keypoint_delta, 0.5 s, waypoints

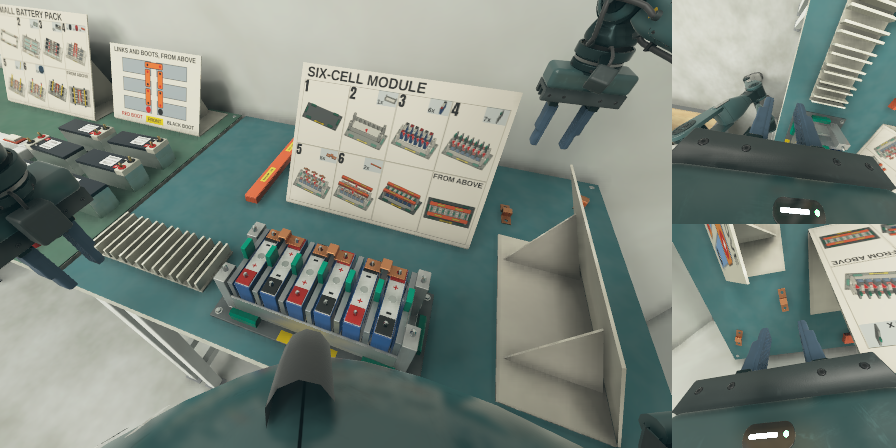R 386 289 477, 0 100 0, -96 0 28, 38. L -324 312 216, 1 100 0, 35 0 94, 29. Base. Head -5 47. Camera 491, 0 73 68, 100 0 0

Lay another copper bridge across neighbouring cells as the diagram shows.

R505655507500499499501499502 L500500500 B500500500
